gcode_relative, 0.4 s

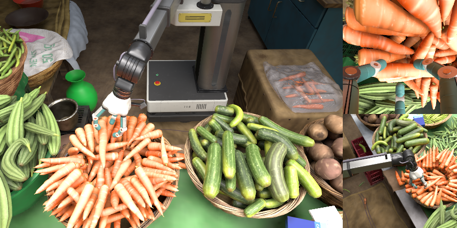R 385 888 294, 39 16 -91, 20 95 25, 55, tips 0 -36 147, 31 18 147, -30 17 147. Camera 217 1471 991, -6 -67 -74, -100 6 3

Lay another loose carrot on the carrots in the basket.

G91 G1 X-47.2 Y-29.2 Z16.3 A2.9 B-7.1 C13.2 S53.8
